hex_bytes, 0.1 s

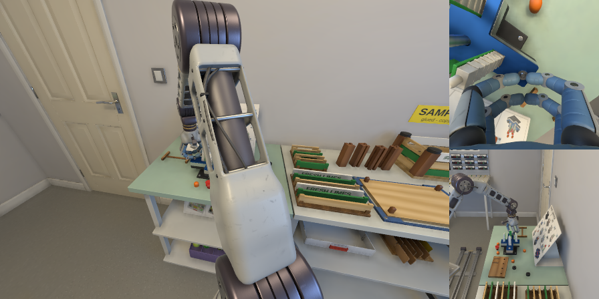R -153 434 659, -1 100 5, -92 1 -38, 8, tips 18 -14 131, 18 11 130, -18 7 129, -18 -7 129. Base. Head -52 31. Camera 511, 0 51 86, 100 0 0

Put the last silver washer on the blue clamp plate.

800800800800800800FFF800800800800800800800800800800800800800800800800800
